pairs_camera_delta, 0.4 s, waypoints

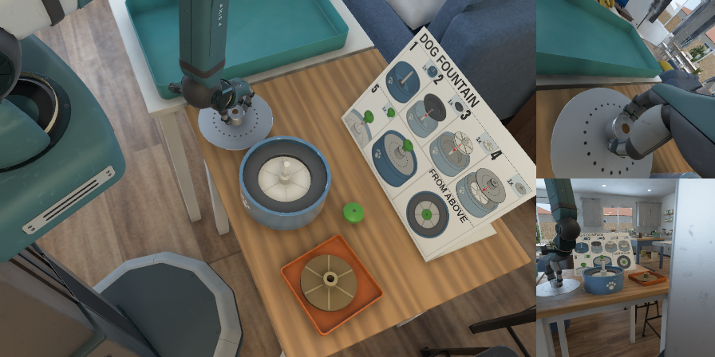R -82 -160 1057, -3 48 87, 56 -72 42, 36, tips 15 21 124, 21 72 125, 4 73 125. Base. Camera 921, 3 -48 -88

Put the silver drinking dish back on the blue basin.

position x=+23 y=-17 z=-93 rotation rx=-0.1 ry=+2.8 rz=+4.8 grip=-15 thumb thumb_x=+2 thumb_y=+22 thumb_z=-6 index index_x=-1 index_y=-15 index_z=-4 middle middle_x=+0 middle_y=-6 middle_z=-2 | base forward=+0 left=+0 turn_left=+0.0
